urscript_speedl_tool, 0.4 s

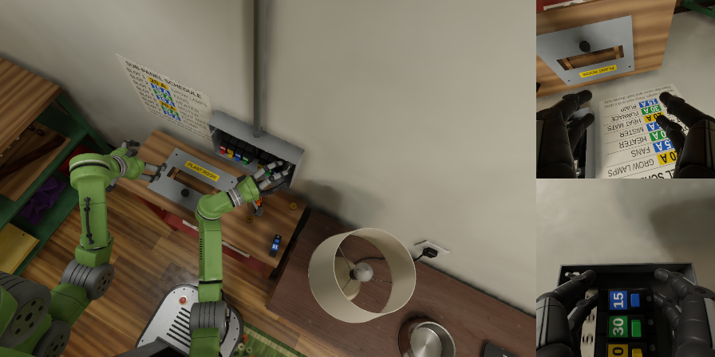R 81 882 386, 88 -2 48, 1 100 1, 79, tips 18 -48 147, 18 47 147, -18 43 146, -18 -42 147. L -341 856 416, 16 82 54, -80 -22 56, 91, tips 18 53 146, 18 -53 147, -18 -53 147, -18 54 147. Base. Camera 1972, 4 92 39, 100 -4 0

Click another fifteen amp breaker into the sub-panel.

speedl(in_tool([0.005, 0.000, -0.013, 0.00, 0.00, 0.00]), a=5) # right
rq_move(71) # right
set_thumb([0.000, 0.000, 0.000]) # right
set_index([0.000, 0.000, 0.000]) # right
set_middle([0.000, 0.017, 0.006]) # right
set_ring([0.000, -0.021, 0.006]) # right
speedl(in_tool([-0.001, 0.000, 0.002, 0.00, 0.00, 0.00]), a=5) # left
rq_move(71) # left
set_thumb([0.000, 0.000, 0.000]) # left
set_index([0.000, 0.000, 0.000]) # left
set_middle([0.000, 0.000, 0.000]) # left
set_ring([0.000, 0.000, 0.000]) # left
set_base([0.000, 0.000, 0.000])
